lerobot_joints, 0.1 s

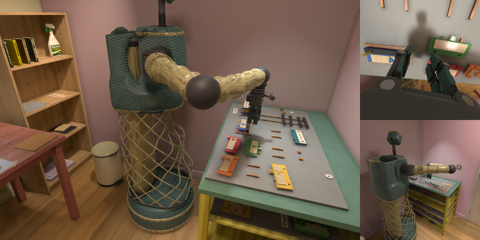R joints 91 57 85 124 -93 -86 83, 609 -213 132, 1 0 -100, -28 -96 -1, 44. Torso joints 711. Base. Camera 470 -1342 632, -20 88 -43, 97 23 0
{"j1.pos": 90.6, "j2.pos": 57.0, "j3.pos": 84.9, "j4.pos": 123.5, "j5.pos": -92.5, "j6.pos": -85.7, "j7.pos": 83.0, "grip.pos": 39, "t1.pos": 711.1, "forward.pos": 0.0, "left.pos": 0.0, "turn_left.pos": 0.0}

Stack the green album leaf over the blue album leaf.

{"j1.pos": 90.6, "j2.pos": 59.1, "j3.pos": 85.0, "j4.pos": 123.4, "j5.pos": -92.5, "j6.pos": -85.8, "j7.pos": 99.8, "grip.pos": 39, "t1.pos": 710.9, "forward.pos": 0.0, "left.pos": 0.0, "turn_left.pos": 0.0}
